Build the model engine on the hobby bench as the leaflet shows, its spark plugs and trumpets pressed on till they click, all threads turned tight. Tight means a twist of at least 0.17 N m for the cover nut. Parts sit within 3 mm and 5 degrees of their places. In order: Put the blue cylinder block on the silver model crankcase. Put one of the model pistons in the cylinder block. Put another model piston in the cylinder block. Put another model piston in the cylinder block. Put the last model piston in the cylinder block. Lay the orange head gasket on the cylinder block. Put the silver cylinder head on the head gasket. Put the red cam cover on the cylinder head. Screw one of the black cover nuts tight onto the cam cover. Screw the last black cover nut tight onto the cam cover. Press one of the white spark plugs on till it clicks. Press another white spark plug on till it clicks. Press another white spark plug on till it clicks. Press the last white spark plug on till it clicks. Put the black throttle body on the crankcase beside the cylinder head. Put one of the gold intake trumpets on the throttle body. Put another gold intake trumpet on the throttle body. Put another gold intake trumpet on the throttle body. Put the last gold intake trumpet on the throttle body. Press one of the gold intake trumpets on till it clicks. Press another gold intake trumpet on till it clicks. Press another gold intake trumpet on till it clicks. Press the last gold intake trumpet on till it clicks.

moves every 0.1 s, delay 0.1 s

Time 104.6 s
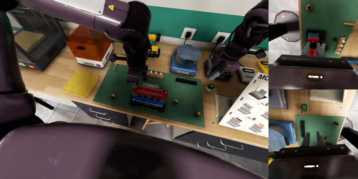C559 R597607332500600500488500401024e616519262 L505609321500600500524500597024e436513314

L499500499
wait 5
L499501499
L499502499
L499503499
L499504499
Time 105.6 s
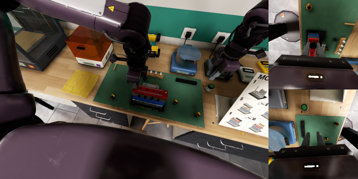C559 R597607332500600500488500401024e616519262 L505610321500600500524500597024e436514315

L499504500
L499504500
hold
hold
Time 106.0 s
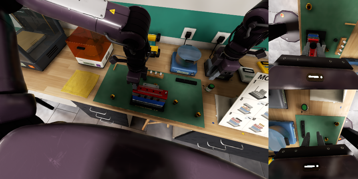C559 R597607332500600500488500401024e616519262 L505612321500600500524500597024e436515315

hold
hold
L499503499
L499506499
L499506499
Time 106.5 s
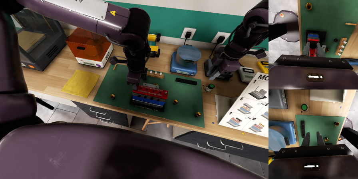C559 R597607332500600500488500401024e616519262 L505613321500600500524500597024e436516316

L499503499501503500500
L499501499501514500500
L499501499500527500500
L499501499500540500500e506492496
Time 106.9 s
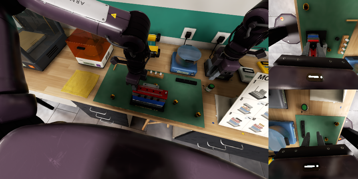C559 R597607332500600500488500401024e616519262 L505614321500600500544500590024e437515316

L499501499500549500500
L499501499500553500500
L499501499500553500500e507490495
L500501500500553500500
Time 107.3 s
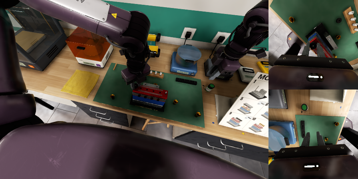C559 R597607332500600500488500401024e616519262 L505614321500600500594500535024e439510313

L500501500500554500500
L500501500500554500500e508490495
L500501500500554500500
L500501500500554500500
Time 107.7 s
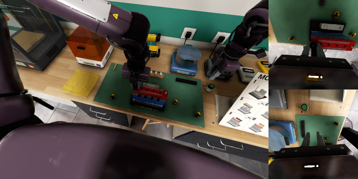C559 R597607332500600500488500401024e616519263 L505614321500600500590500456024e441506311

L500501500500554500500e509489493
L500501499500553500500e505496497
L500501499500553500500
L500501499500554500500e502501502
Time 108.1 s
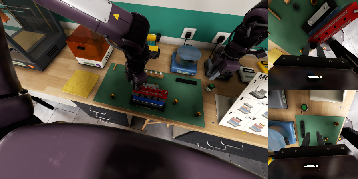C559 R597607332500600500488500401024e616519262 L505613321500600500531500405024e443503309

L500501499500554500500e501502502
L500501499500554500500
L500501499500554500500e502502502
L500501499500554500500
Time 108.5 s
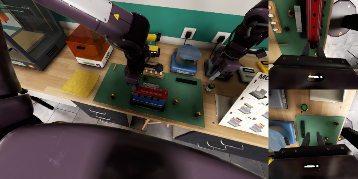C559 R597606332500600500488500401024e616519262 L505614322499600500452500412024e443503309

L500501499500553500500e501503503
L500501499500554500500
L500501499499552500500
L500501498499545500500
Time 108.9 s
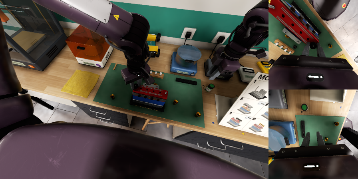C559 R597607332500600500488500401024e616519262 L505614322500600500404500472024e444501308

L500501498500534500500
L500501498500520500500
hold
hold
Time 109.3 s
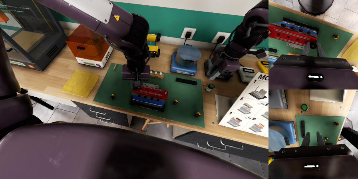C559 R597607332500600500488500401024e616519262 L505614321500600501400500505024e445500306

hold
L500501498499500500510
L500501498499500500507
L500501498500500500500
hold
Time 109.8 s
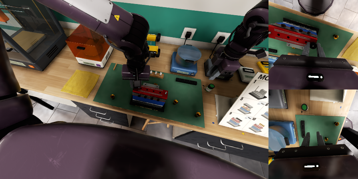C559 R597607332500600500488500401024e616519262 L505614321500600500400500505024e445500306

hold
hold
L499499500500493500500
L499499500500480500500
